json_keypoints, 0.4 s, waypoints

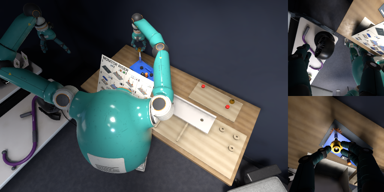R 604 -32 1029, 0 -1 -100, 2 -100 1, 23, tips 0 -20 144, 12 19 146, -12 19 145. L 331 410 1216, -1 -1 -100, 0 -100 1, 126, tips 0 75 145, 12 -74 147, -12 -74 147. Base. Camera -335 -225 1876, 53 10 -84, 14 -99 -3
{"right": {"points": [604.5, -30.8, 1148.7, 603.4, -10.5, 1028.5, 604.3, -53.1, 1028.9], "thumb": [0.0, -20.4, 144.5], "index": [11.5, 19.3, 145.6], "middle": [-11.5, 19.1, 145.4]}, "left": {"points": [331.9, 410.6, 1335.9, 330.9, 336.8, 1216.3, 331.1, 482.9, 1215.4], "thumb": [0.0, 75.1, 145.4], "index": [11.5, -74.0, 146.6], "middle": [-11.5, -74.0, 146.6]}, "base": [0.0, 0.0, 0.000]}

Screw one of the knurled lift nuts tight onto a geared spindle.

{"right": {"points": [608.2, -32.2, 1139.9, 617.3, -24.2, 1019.7, 595.8, -41.5, 1020.1], "thumb": [0.0, -16.4, 143.6], "index": [11.5, 15.9, 145.5], "middle": [-11.5, 16.6, 145.6]}, "left": {"points": [333.0, 410.5, 1335.8, 332.0, 336.7, 1216.3, 332.1, 482.8, 1215.4]}, "base": [0.1, 0.0, 0.000]}
